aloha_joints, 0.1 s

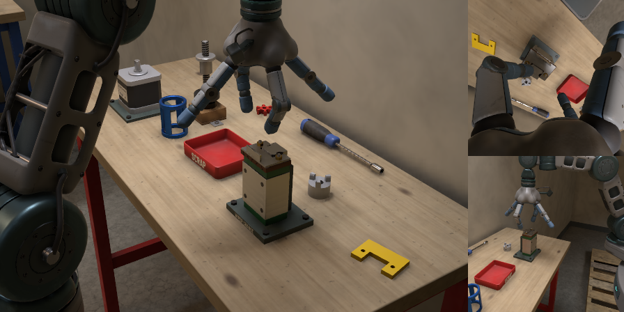R joints 37 -58 25 70 0 85 -61, 596 50 1004, 0 0 -100, 15 99 0, 72, tips 0 -43 151, 124 0 138, 0 48 157, -124 0 138. Torso joints 519. Camera 147 -634 1396, 44 75 -50, 86 -51 -1
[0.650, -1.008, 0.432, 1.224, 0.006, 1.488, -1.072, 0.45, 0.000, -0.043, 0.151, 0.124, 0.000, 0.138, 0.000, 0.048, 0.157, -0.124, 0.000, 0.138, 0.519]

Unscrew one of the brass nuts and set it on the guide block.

[0.634, -0.985, 0.430, 1.241, 0.002, 1.473, -0.857, 0.33, 0.000, -0.031, 0.128, 0.124, 0.000, 0.138, 0.000, 0.037, 0.136, -0.124, 0.000, 0.138, 0.519]
